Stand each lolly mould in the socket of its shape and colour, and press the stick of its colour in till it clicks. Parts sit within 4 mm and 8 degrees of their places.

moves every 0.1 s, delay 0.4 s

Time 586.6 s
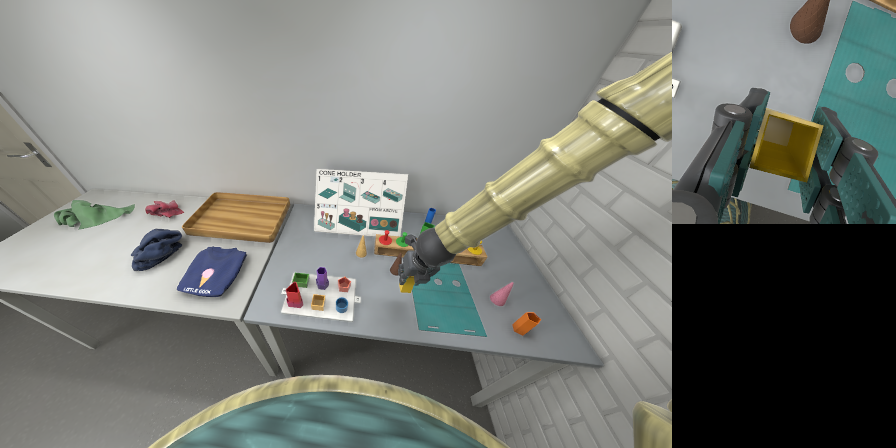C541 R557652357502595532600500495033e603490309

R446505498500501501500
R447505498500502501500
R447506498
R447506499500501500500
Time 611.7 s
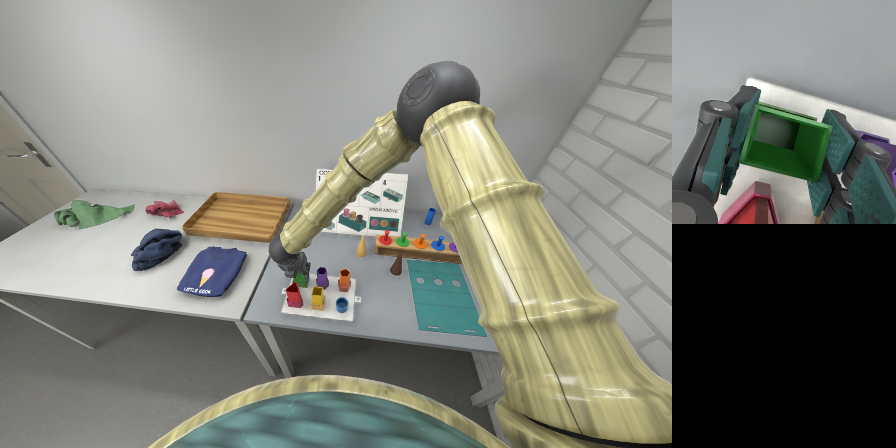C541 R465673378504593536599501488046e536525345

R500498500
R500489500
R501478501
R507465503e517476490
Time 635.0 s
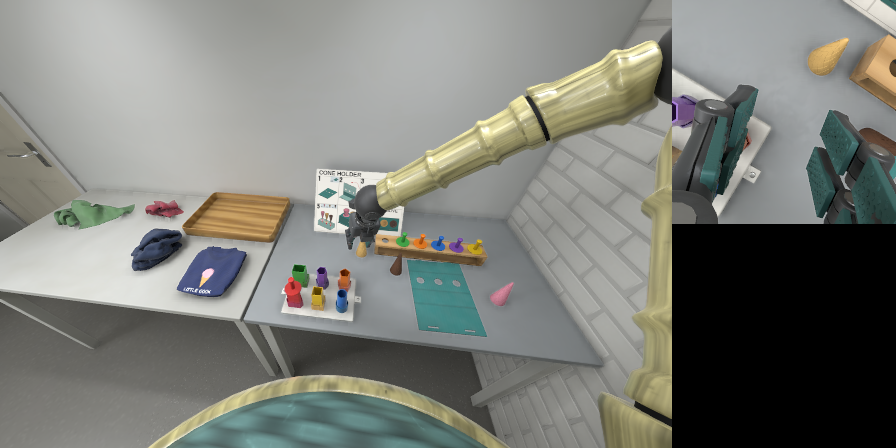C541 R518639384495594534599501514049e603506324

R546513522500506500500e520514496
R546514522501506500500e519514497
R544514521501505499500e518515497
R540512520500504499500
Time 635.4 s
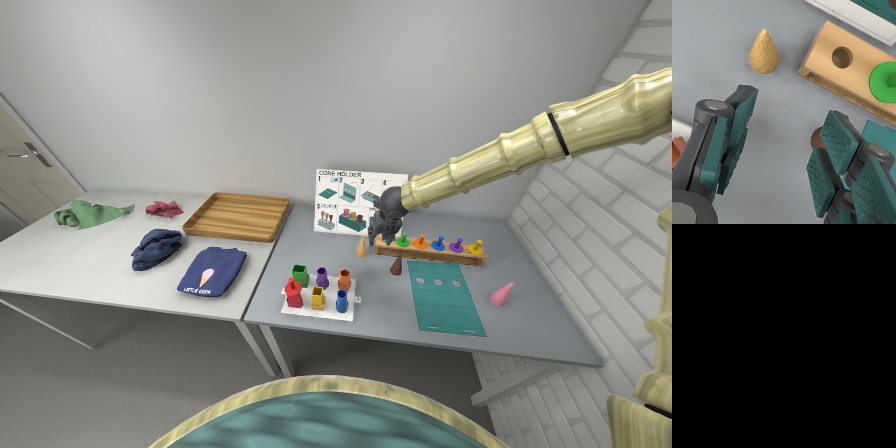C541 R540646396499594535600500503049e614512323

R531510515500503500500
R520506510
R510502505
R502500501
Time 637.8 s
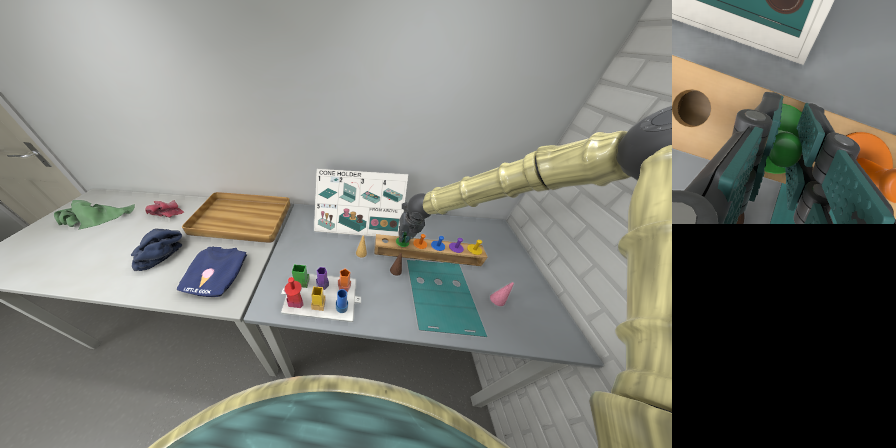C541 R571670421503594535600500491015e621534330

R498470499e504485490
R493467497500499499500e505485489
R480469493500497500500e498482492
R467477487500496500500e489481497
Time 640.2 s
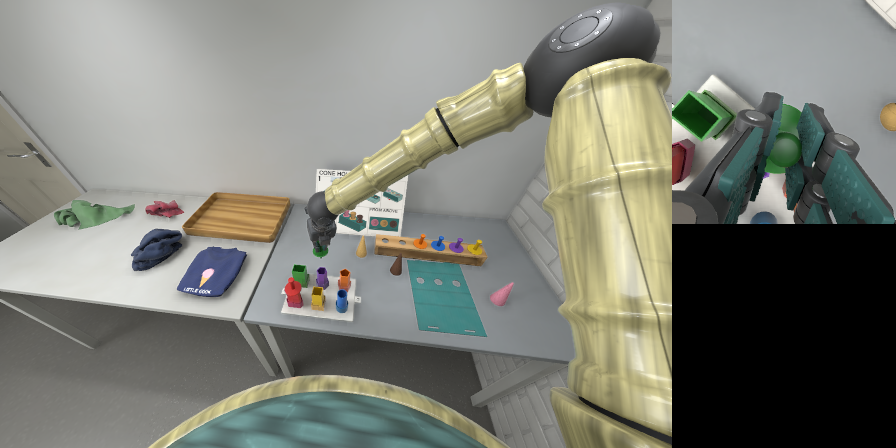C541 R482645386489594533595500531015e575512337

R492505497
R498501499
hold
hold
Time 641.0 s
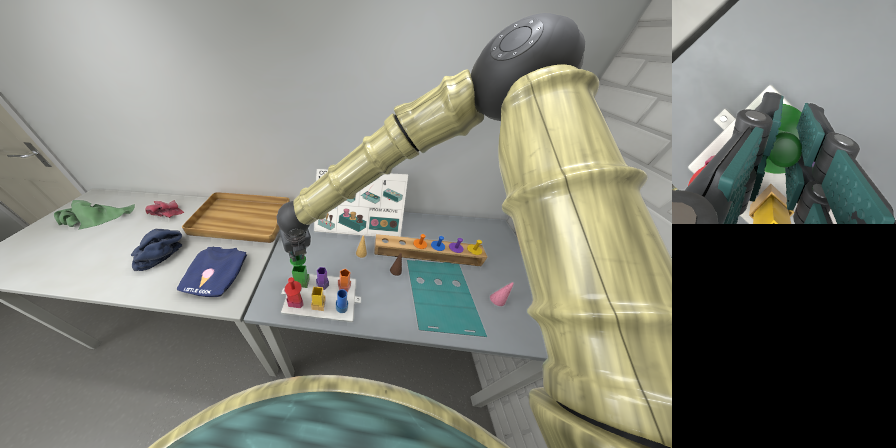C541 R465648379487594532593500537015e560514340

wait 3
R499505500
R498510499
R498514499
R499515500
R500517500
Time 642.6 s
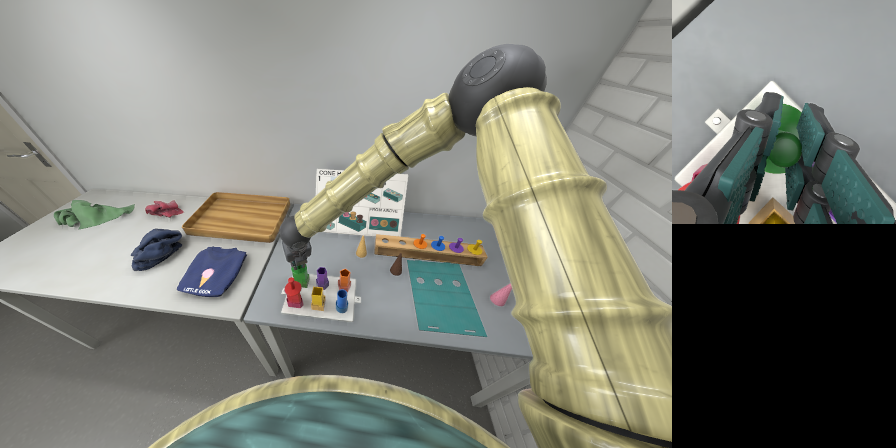C541 R465660379487594533593500537015e555521344

hold
R500506499
R500501499499500500527
hold
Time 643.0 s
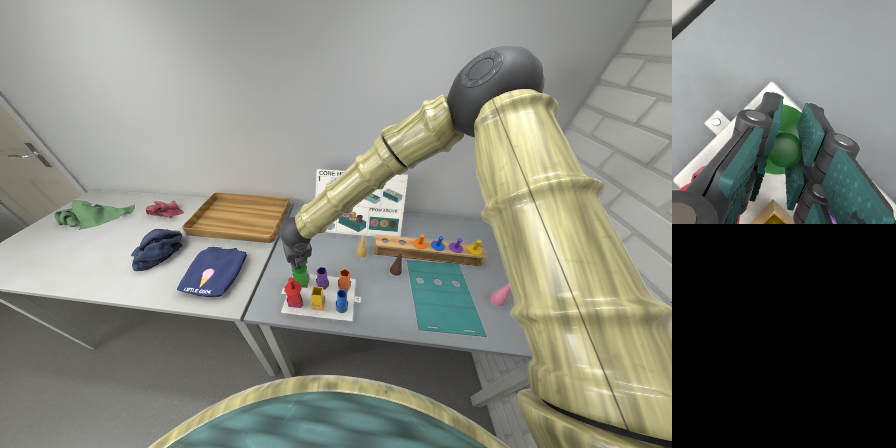C541 R465660379487593533593500537015e555521345

R499499500
hold
R500497500
R500490500
R500478500500500500508e507487493
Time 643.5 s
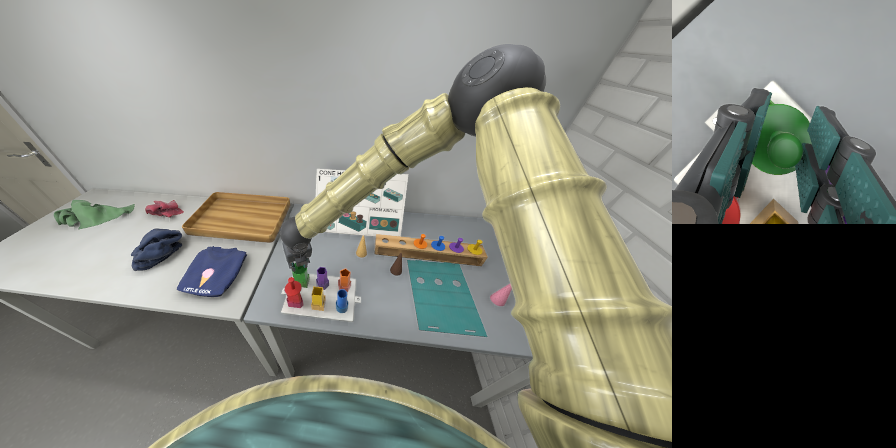C541 R465660378487594533593500537031e556521344

R502464500500502500500e513479488
R506454501500503500500e517473484
R513450503500504500500e523471481
R522453505500505500500e530474480
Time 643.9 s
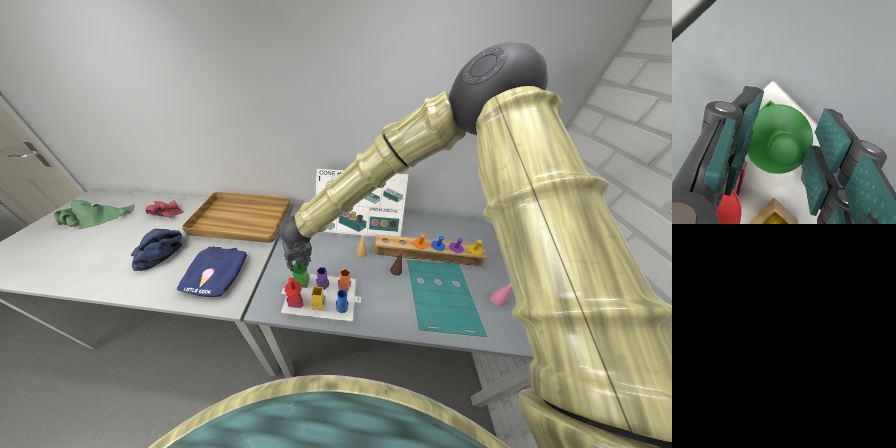C541 R465659379487594533593500537042e556519344

R534464508499506500500e536481482
R544476511499506500500e540487484
R551490512500506499500e540494487
R553501512500506499500e538500490
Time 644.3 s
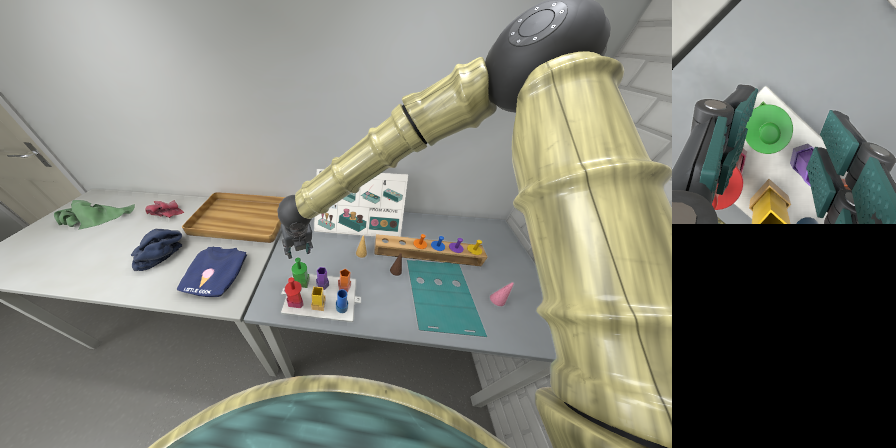C541 R468640379488594533594500533050e564509337

R553509513500507500500e535503492
R552513513500507500500e532505493
R552515512500507499500e530507493
R552514512500507499500e530508493
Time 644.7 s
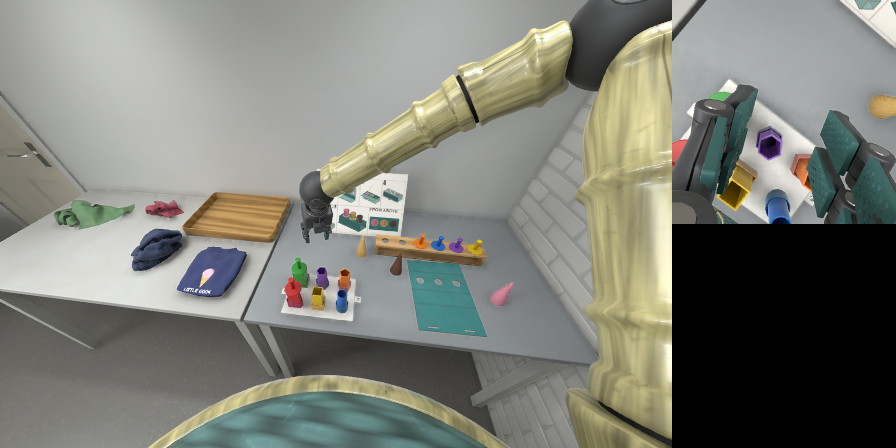C541 R485629383491594534597500524050e580502330

R551514512500507500500e530508492
R551514512499508500500e529509492
R551514512500508499500e528510492
R552514512500507499500
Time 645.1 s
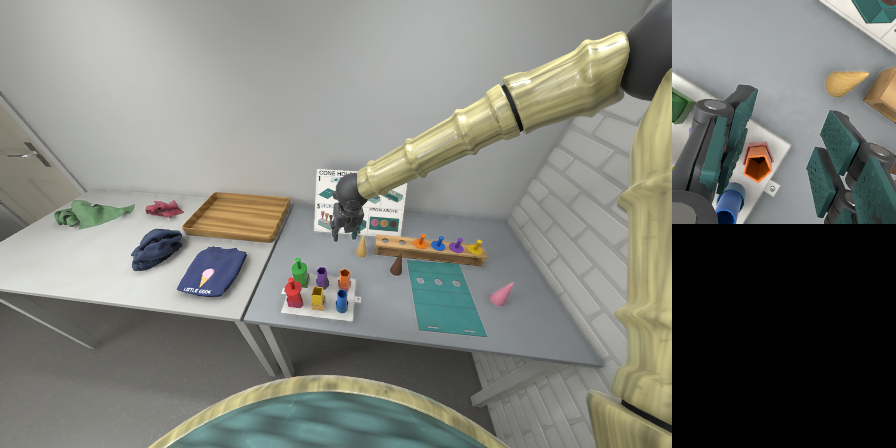C541 R506633388494594534599500516050e595505326

R552515511500507500500
R552514511500507500500e527511491
R551514512500506499500e526513491
R551514512500506499500e525513491
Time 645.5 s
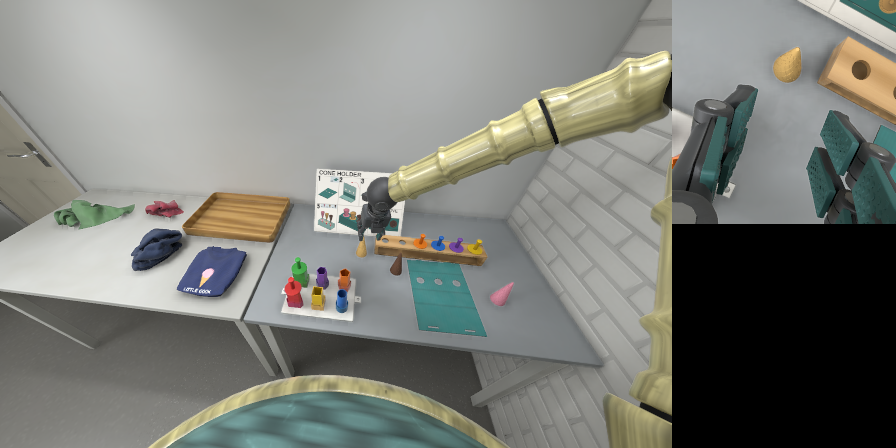C541 R531640394498594534600500503050e609509323

R551514512500506500500e523513491
R551513512500506500500e523513491
R549514511500506499500e521514491
R547513510500505499500e519513492
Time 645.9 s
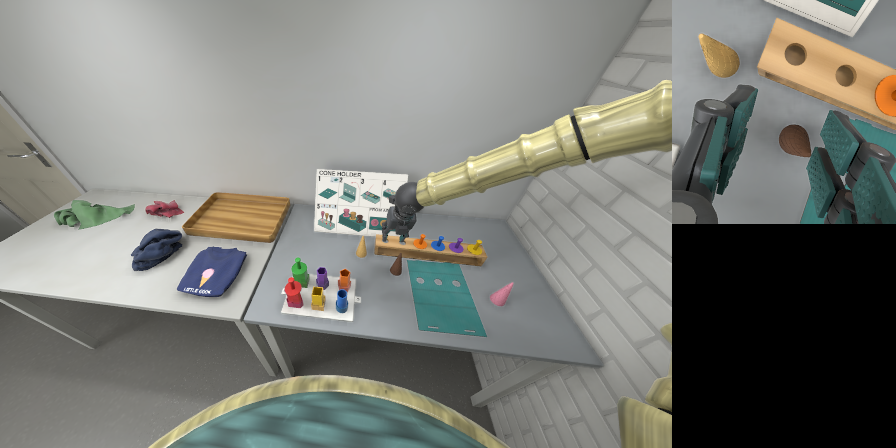C541 R554646400502594534600500494050e621514319

R536510508e515510493
R524506506500502500500e509507496
R511503503e504504498
hold
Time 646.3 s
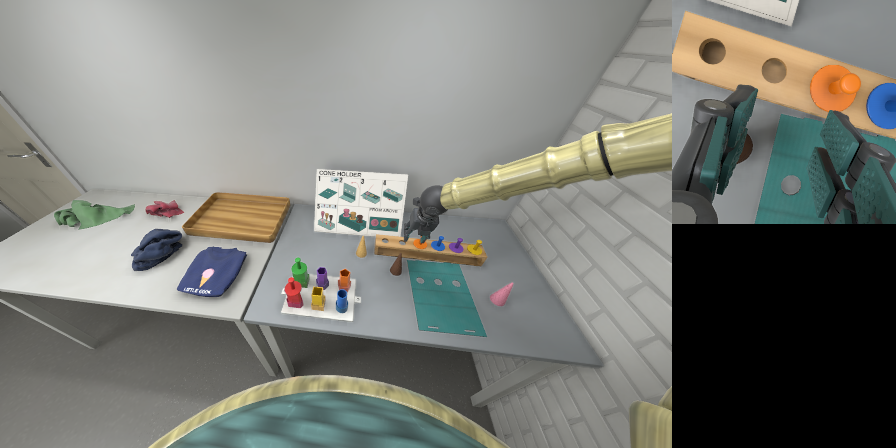C541 R576653405505594533599500485050e631520315

hold
hold
hold
hold
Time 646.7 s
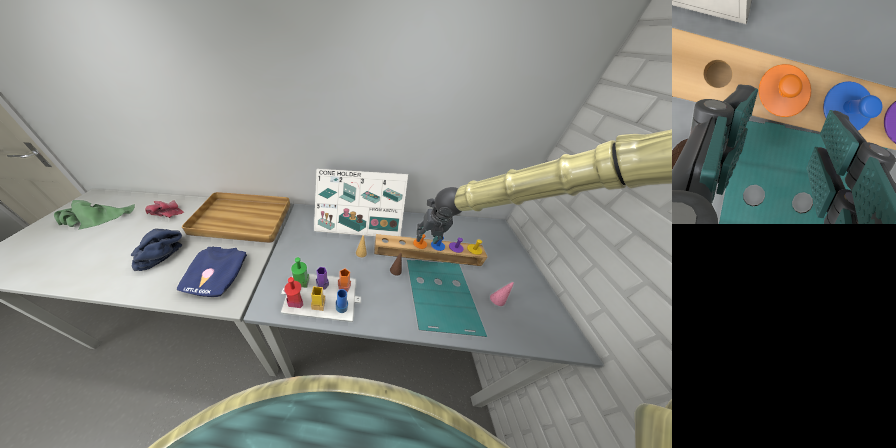C541 R588656407506594533598501481050e636524313

R499499499
hold
R499499500
hold
hold
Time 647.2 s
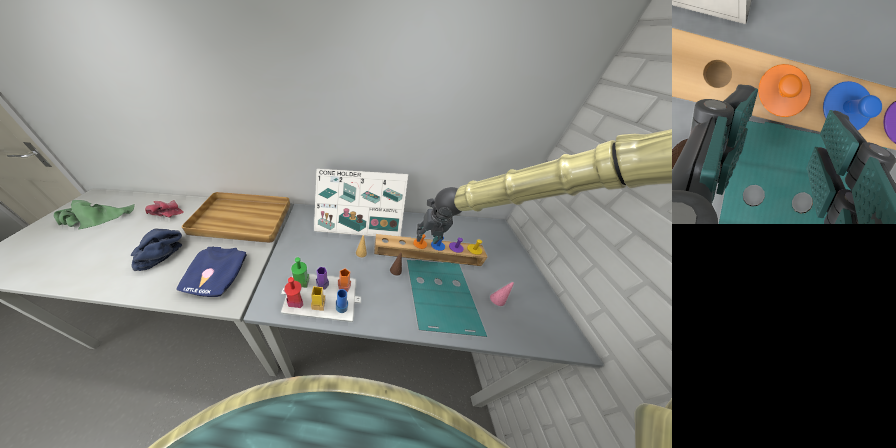C541 R588656407506594533598500481050e636523313

R501507508
R502515516
R503524522
R504527524e493523520
R503523517e495520515
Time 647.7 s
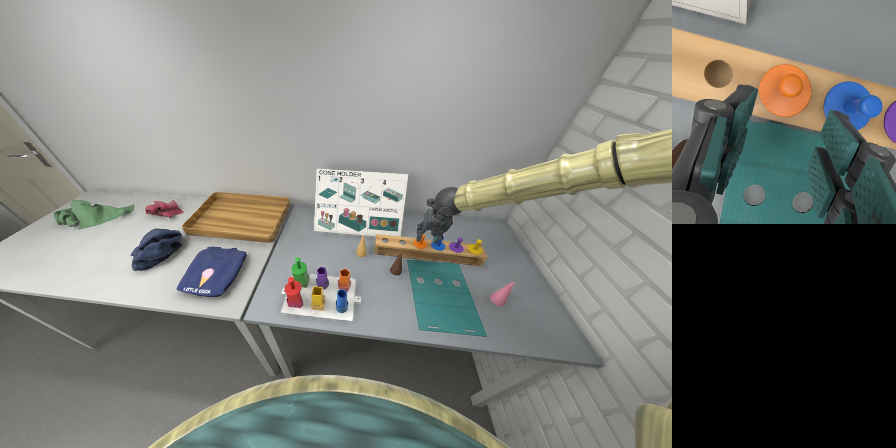C541 R588656408506594533598500481050e636523313

R502516509e496513510
R500508503e498506504
Re500502501
hold
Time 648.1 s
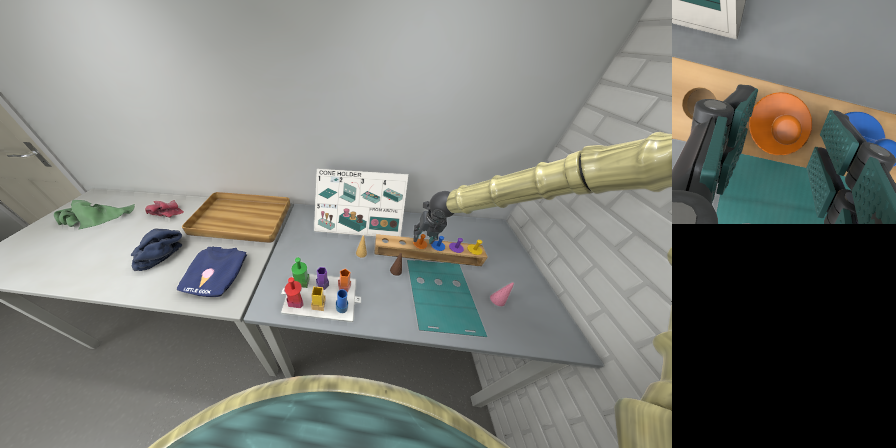C541 R589667417506594532598500481050e633531320

R500499500501500500460
R500500500500500500460
R500500500500500500460
R500500500500500500478
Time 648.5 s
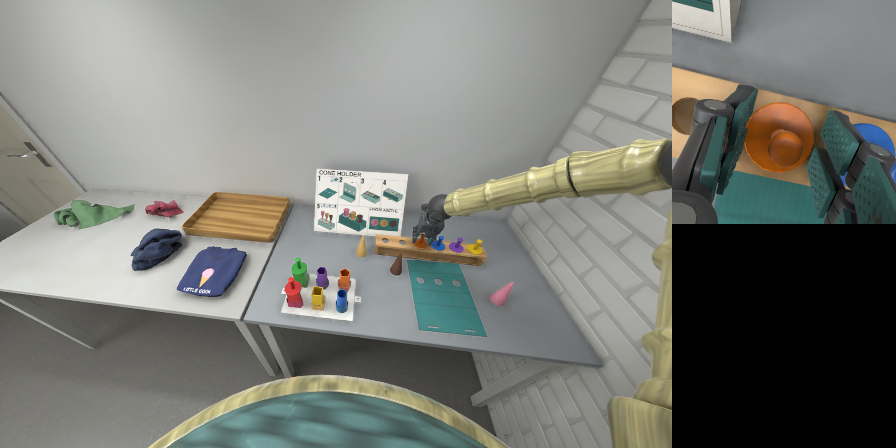C541 R589670418506594533598500481050e632535323

R500498500
R499490500
R499480499
R497469498e504484489
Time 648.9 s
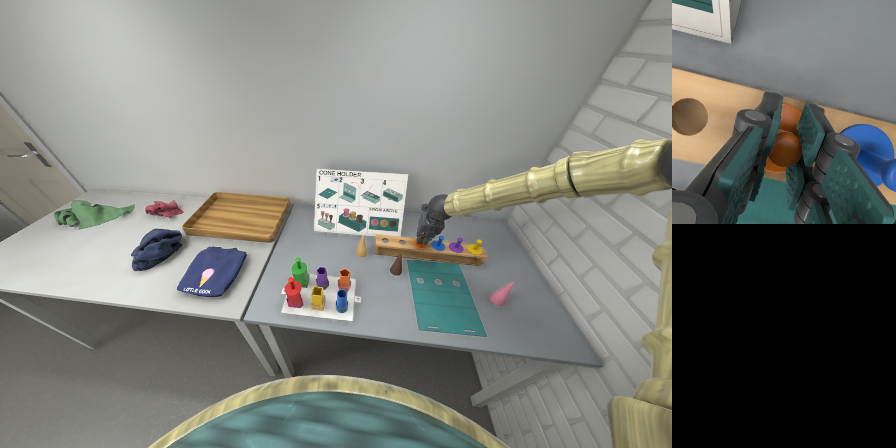C541 R589670419506594533598500481015e632535323

R492464496500499499500e504482487
R479468490500497499500
R466475483500496500500
R457481479500495500500
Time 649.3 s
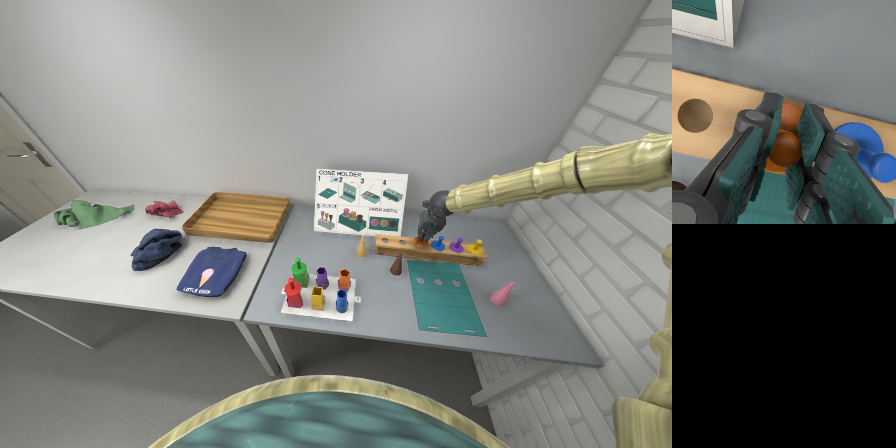C541 R589666418506594533598500481015e632532321

R453486477499494500500e486483501
R453491476499494500500e486487503
R453493476500493500500e483488505
R452494476500493500500e481488506
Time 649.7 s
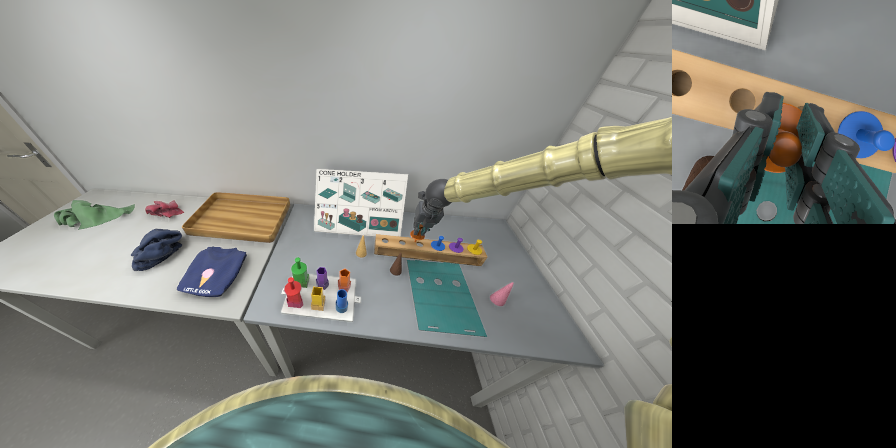C541 R579651413505594534599500486015e631523317

R451494475499493501500e480489507
R451495475499493501500e479489507
R452495475500493500500e478490508
R453496474500493500500e477492509
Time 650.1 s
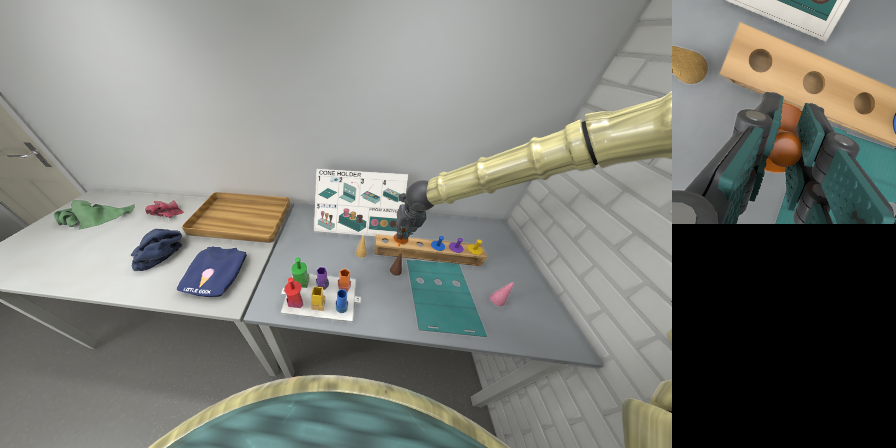C541 R561647404503594534600499494015e624516318

R453496474500493500500e475492509
R453498474499494501500e473493510
R453500473499494501500e472494511
R455502474500494501500e472497512
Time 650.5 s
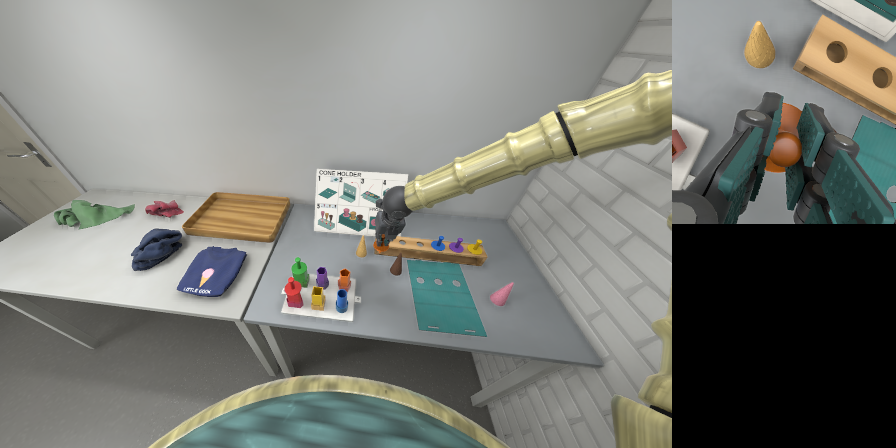C541 R540645393499594534600499505015e614511321

R460505475500495500500e473500512
R471508482
R483510489
R493506496500499501500
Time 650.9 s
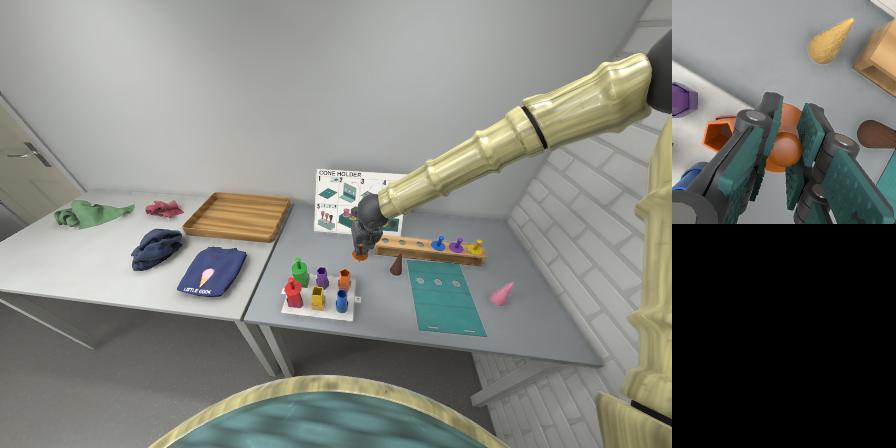C541 R520644382495594534599500514015e602508326

R498502499
hold
R500500500
hold
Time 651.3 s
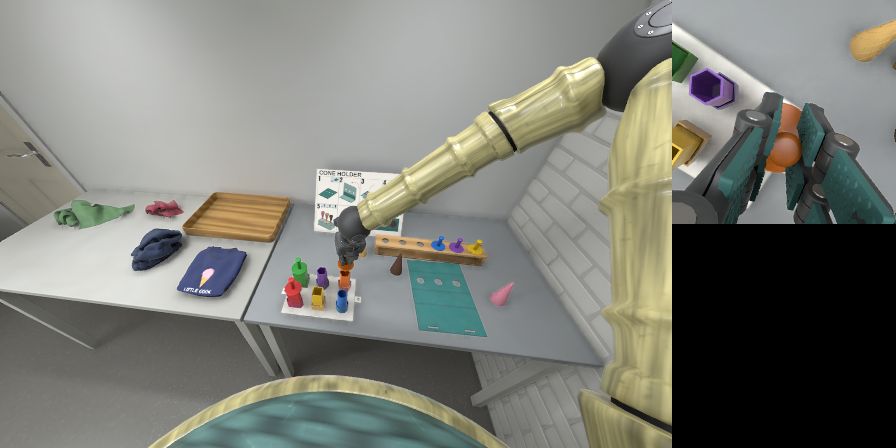C541 R507647373494594533598499518015e592508330

hold
R501500500
hold
hold
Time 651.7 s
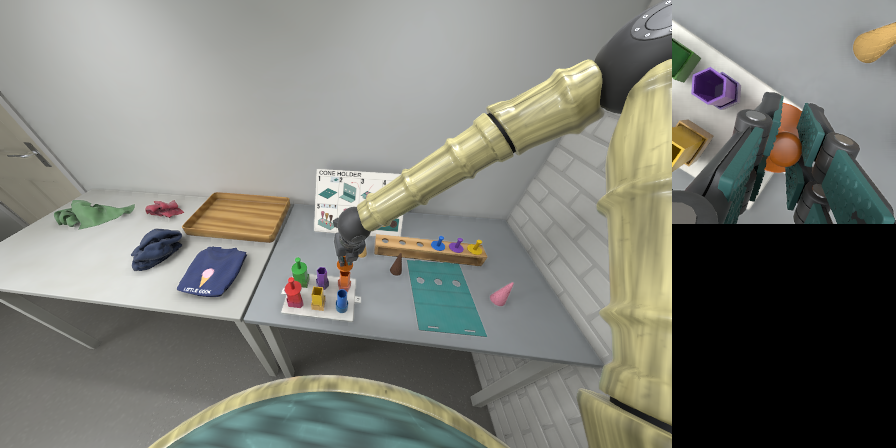C541 R506648373493594533598500519015e592509331

hold
R500504500
R500509501
R500514501
R500517501
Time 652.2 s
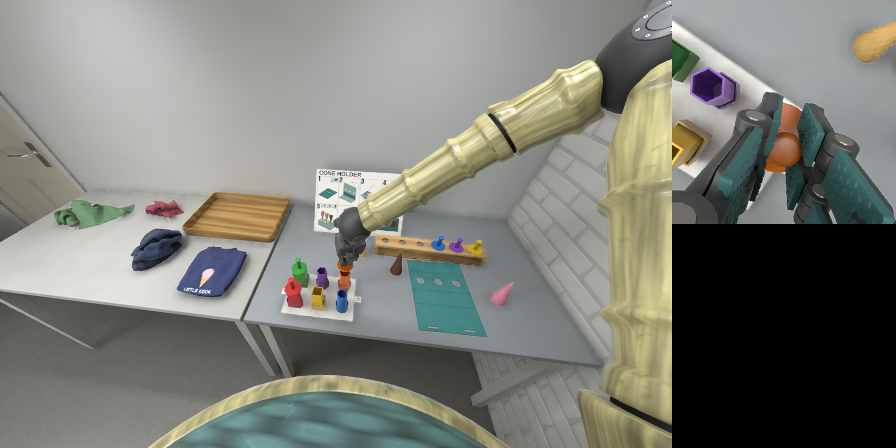C541 R507648373493594533598500519015e592509331

R500518500
R500517499
R500514499
R500511499
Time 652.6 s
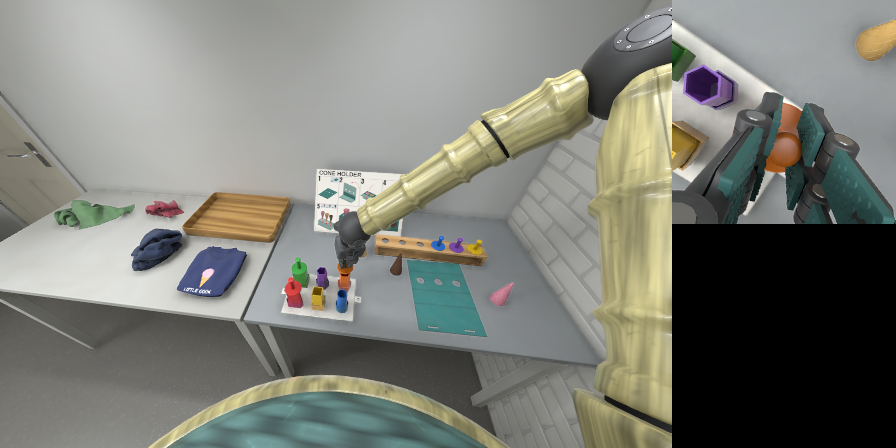C541 R507652374493594533598500519015e592511333

R500510500
R500510500
R500511500
hold
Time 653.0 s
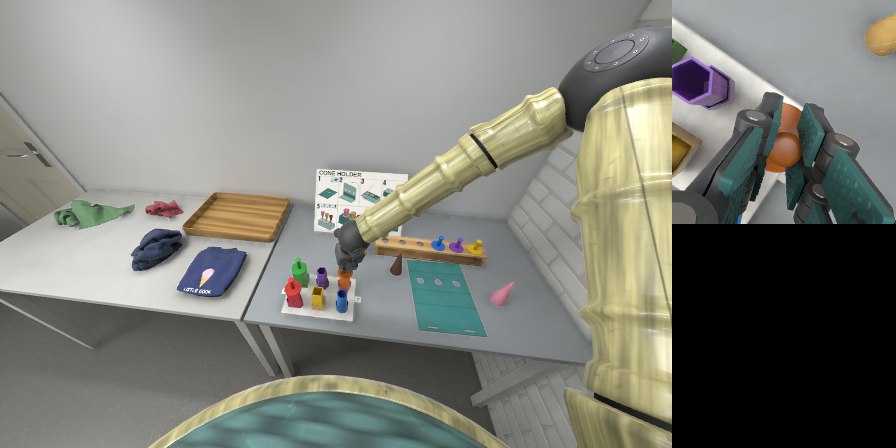C541 R507659373493594533598500519015e590516336

hold
R500506500
R500501500499500500527e502502500
hold
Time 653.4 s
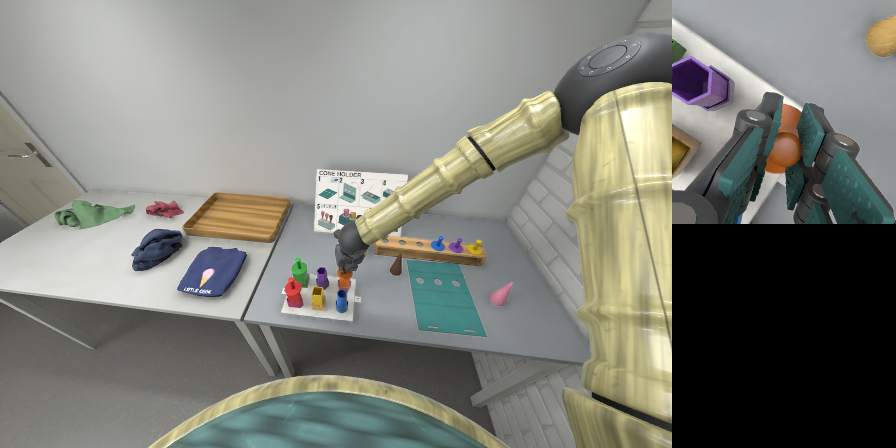C541 R507660374493594534598500519015e590518338

R500500499
hold
R499497500
R500489500
R500478500499500500508
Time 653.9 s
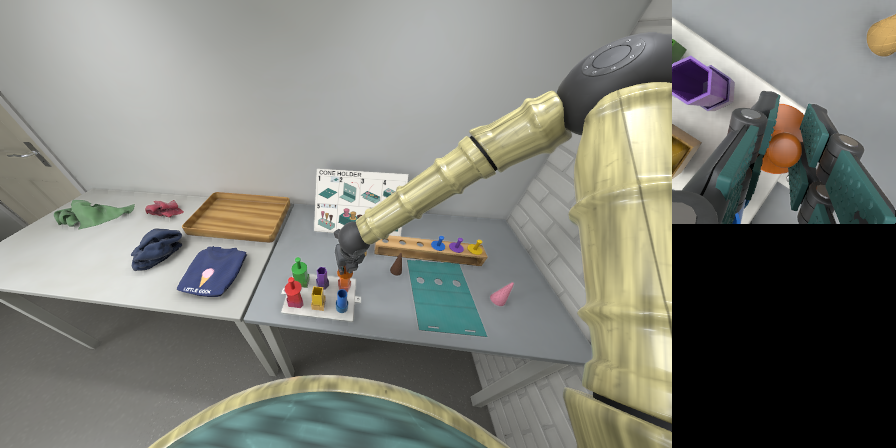C541 R507660373493594534598500519029e591518337

R502463500500502500500
R505453501500503500500e510469475
R513450504500504500500e519471471
R523453508500506500500e525475469
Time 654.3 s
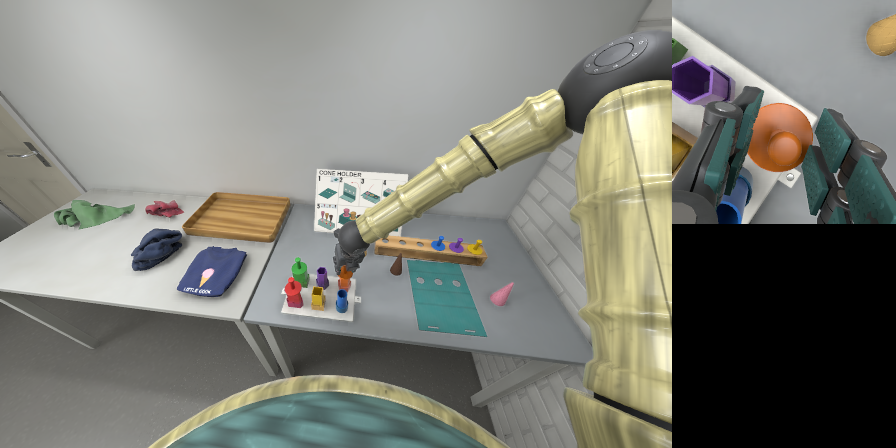C541 R507658373493594534598500519042e591516336

R536466512499506500500e532485472
R545480515499506500500e536495476
R551495517500507499500e535504482
R552506517500507499500e532509487
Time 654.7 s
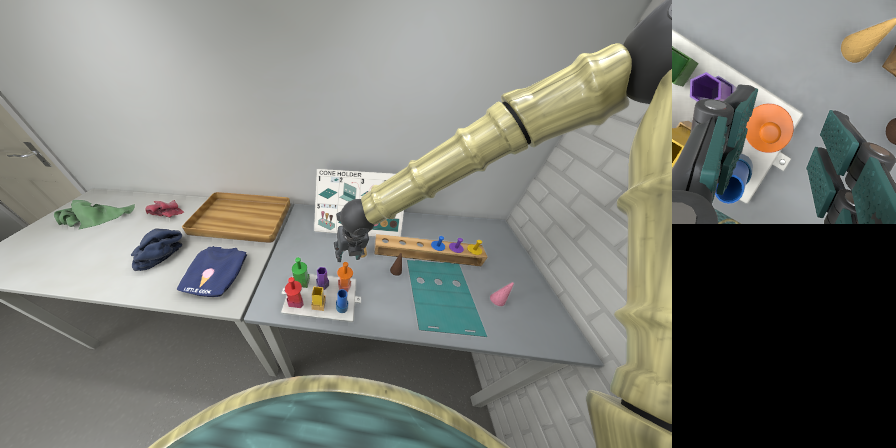C541 R510640374494594534599501515050e596504326

R551514516500507500500e529512491
R550517516500507500500e526513493
R550517516500507499500e524514493
R550517516500508499500e523515493
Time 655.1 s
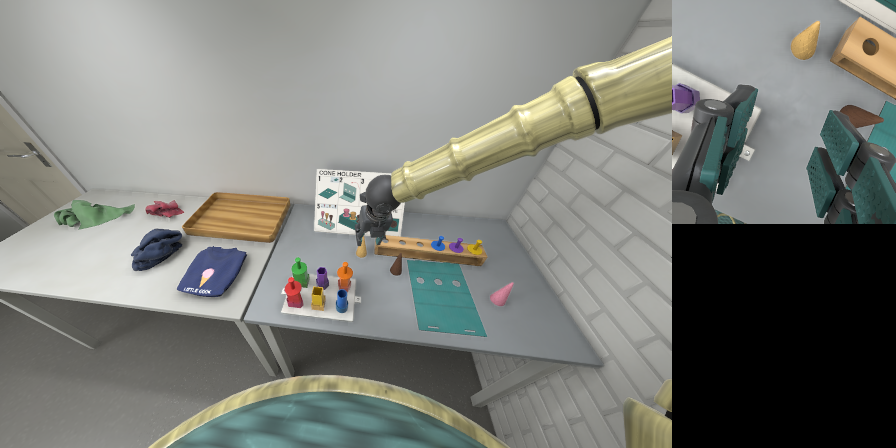C541 R528630380498594534600501506050e611500315

R550517516500508499500e522515493
R550518516500507499500e521515494
R550518516500507500500e520516494
R549517516500507500500e520516494
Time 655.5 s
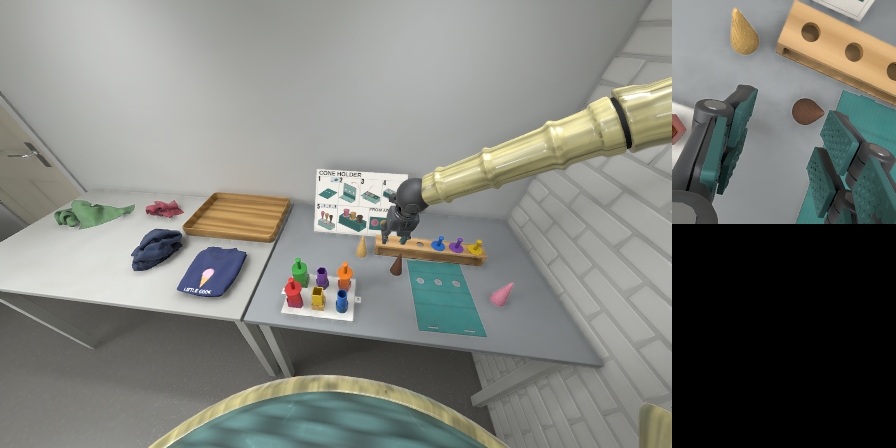C541 R550637387501594533600501495050e623506311

R550517515500506499500e519516494
R550517515501506499500e517516495
R548516516501506499500e516517495
R544515514500504500500
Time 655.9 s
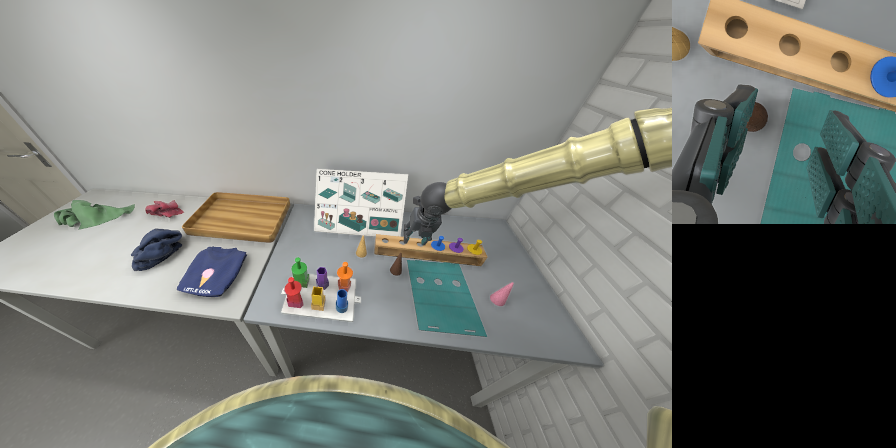C541 R572644395505595532599501484050e633513308

R534512511500503500500
R523507508
R510503503
R502500500
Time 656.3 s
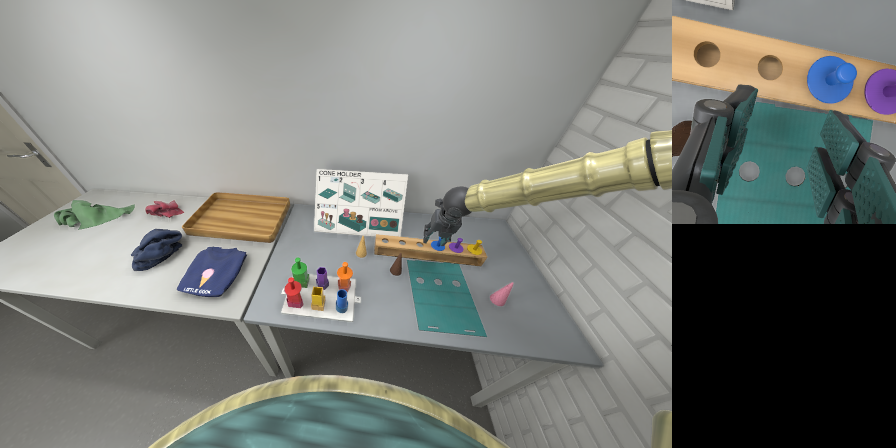C541 R591651401508594532597500476050e641521306

hold
R499500500
hold
hold
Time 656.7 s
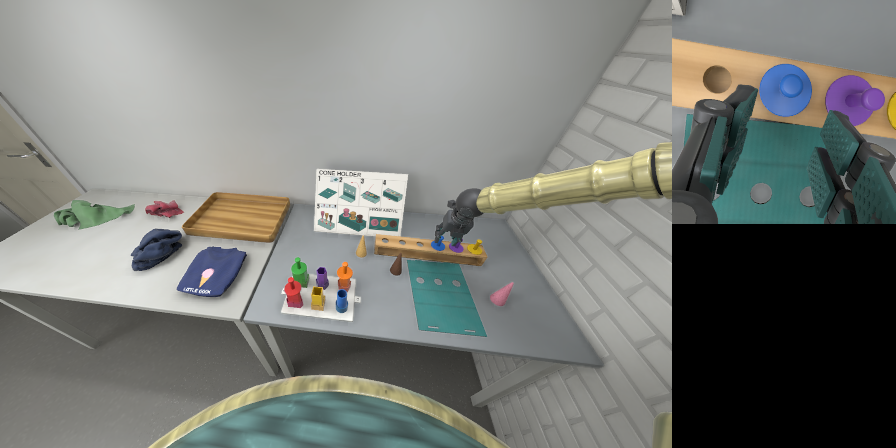C541 R605656405508595532596501473050e644525305

R499499500
hold
hold
hold
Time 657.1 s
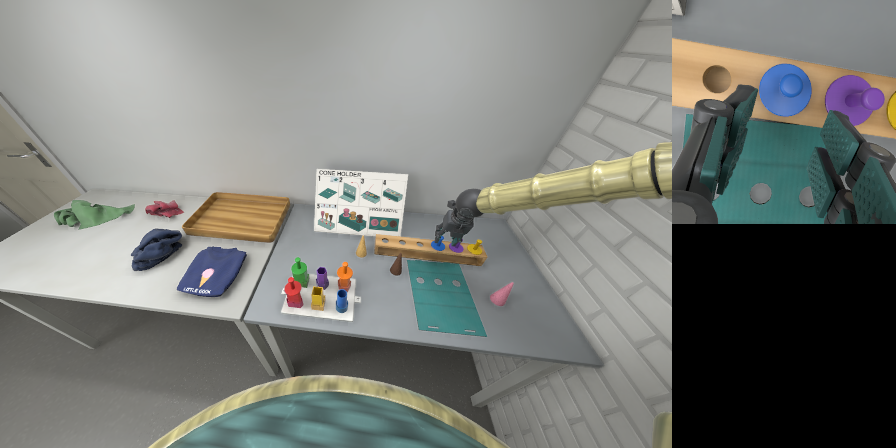C541 R605656405509594532596500473050e644525305

R501507507
R503515515
R505523522e494520519
R506527523e494523520
R505524516e495519516
R502516509e496512511
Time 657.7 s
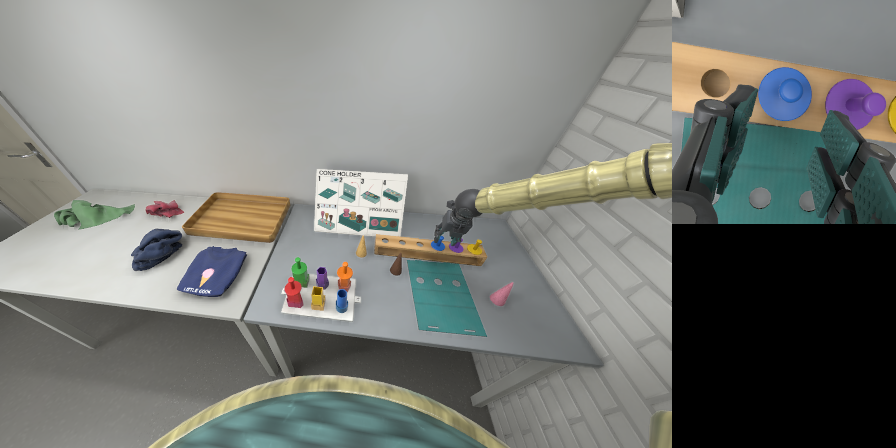C541 R605657406509594532596500473050e644526306

R500507503e498506505
R500502501e499502502
hold
R500499500500501500460
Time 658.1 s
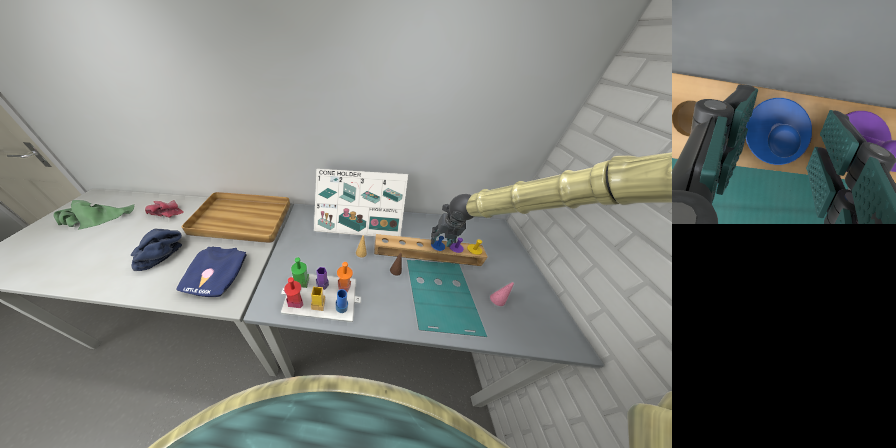C541 R607669415509595531596500473050e641534314

R499499499500501500460
R499499500500500500460
R499499500500500500468
hold
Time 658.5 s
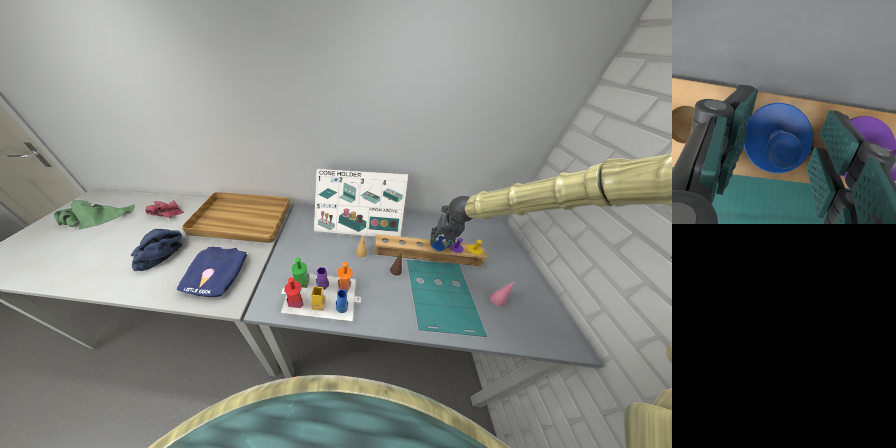C541 R608670416509594532596500473050e640536315

R500500500
R500498500
R500490499
R499479499e504490491
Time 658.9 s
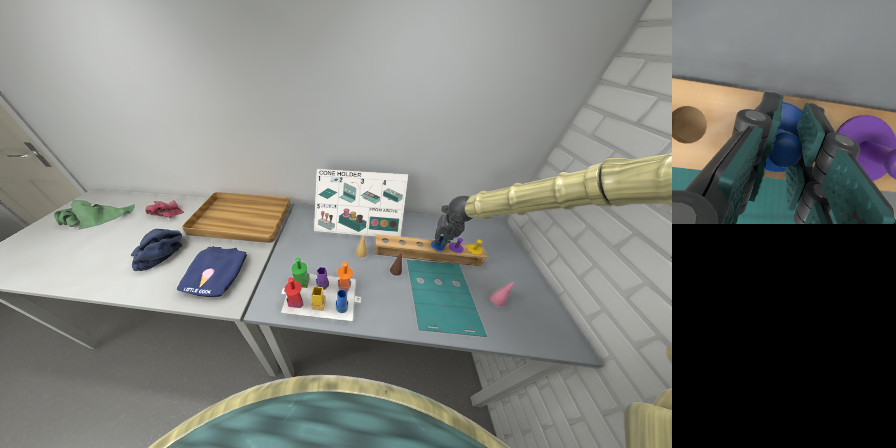C541 R608670416509595531596500472015e640536315

R496469498500499500500e505486487
R492465495e503482486
R479468487500497500500e499479488
R465475480500496499500e495478491
R457482475500495499500
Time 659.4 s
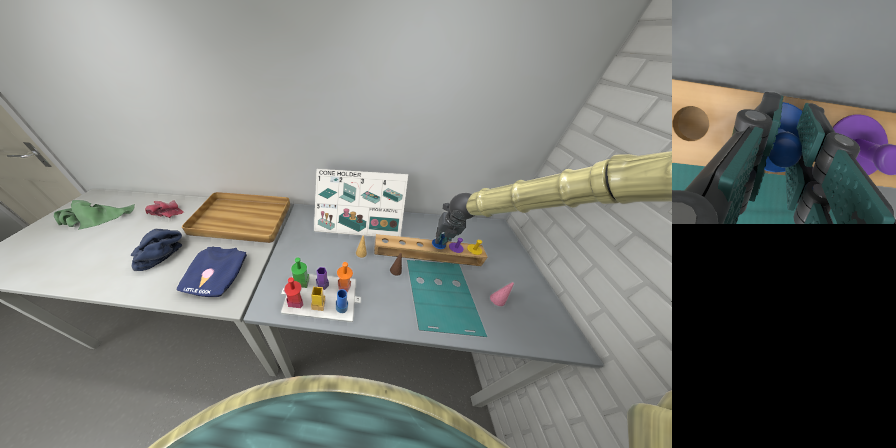C541 R608666415509594532596500472015e641533313

R454487473499494500500
R453491471499493501500e489484500
R453494471500493500500e490487501
R453495471500493500500
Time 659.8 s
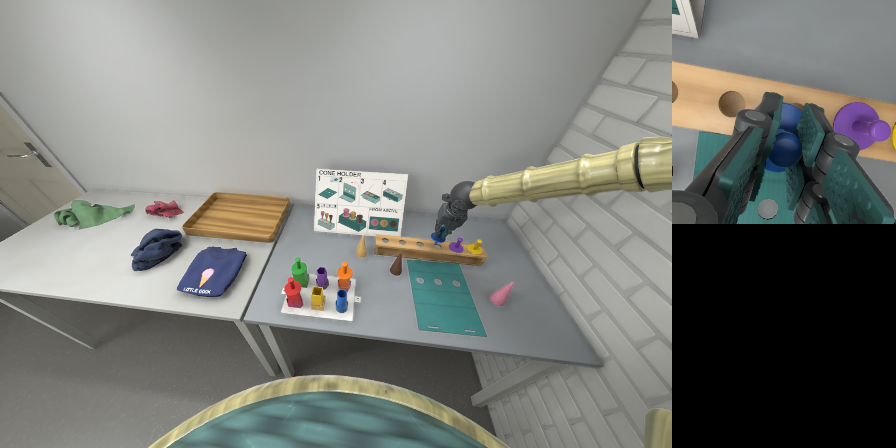C541 R599652410508594533597500476015e641524308

R453495472499493501500
R453496472499493501500e485489506
R453497472499493500500e484491508
R453497472500492500500e481491510
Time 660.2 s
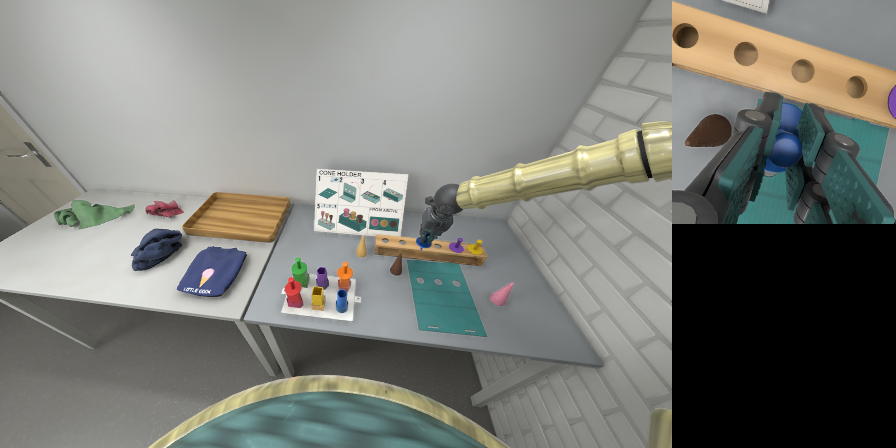C541 R582648400506594533599500484015e636517308

R453497472500492500500e480491511
R452497472500492501500e478492512
R452498472499493501500e476494513
R453499472499493500500e474495514
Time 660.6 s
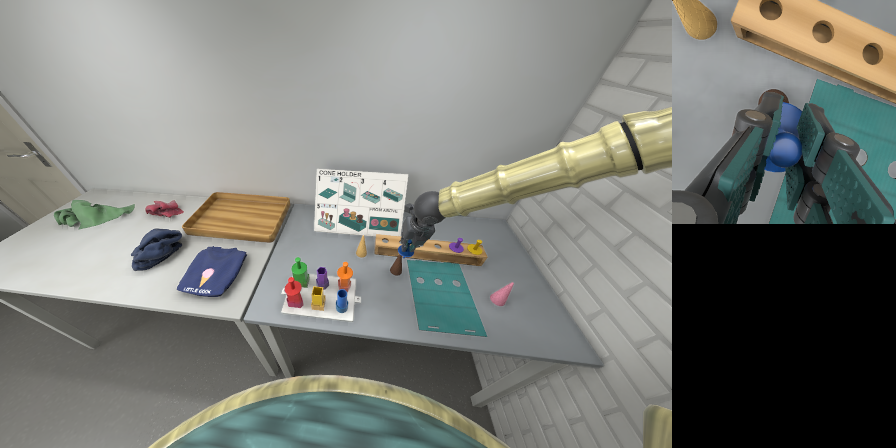C541 R559646386502594533600500496015e629511311

R453499472500493500500e472496515
R452500472500494501500e470496516
R453501472499494501500e468498517
R455502473499494500500e467500518
